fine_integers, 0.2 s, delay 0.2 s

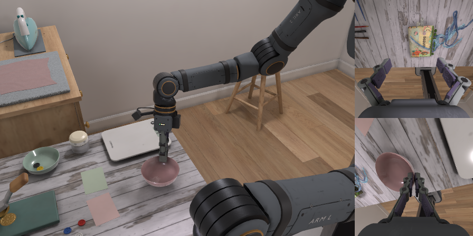R 521 -317 68, 16 24 -96, -51 -81 -29, 4. L 641 217 259, 0 0 -100, 0 -100 0, 106. Camera 772 394 782, -31 -74 -60, -92 40 -1
52073,-31749,6769,-27396,8015,-1305,419,64067,21652,25854,31415,23,-44,10600

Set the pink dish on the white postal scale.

52286,-40821,8259,-25889,12332,-1878,0,64094,21622,25877,31418,25,-19,10600
